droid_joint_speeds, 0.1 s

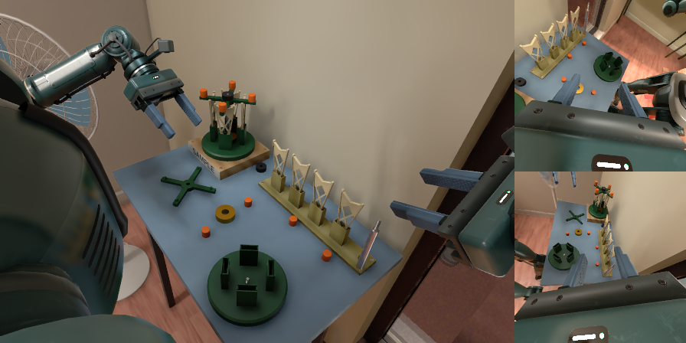R joints 39 36 -2 108 -86 95 -60, 464 -182 1164, 23 83 -51, 91 0 41, 50. L joints 1 59 13 117 -70 82 -43, 376 263 1069, 18 -78 -60, -94 -31 12, 70. Torso joints 455. Base. Camera 120 -270 1430, 51 58 -64, 77 -63 4

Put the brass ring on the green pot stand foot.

[0.33, -0.09, -0.46, -0.40, -0.14, 0.23, -0.63, 0.67, 0.71, 0.09, -1.10, -0.01, -0.68, -0.05, 0.25, 0.36, 0.000, 0.000, 0.000, 0.00]
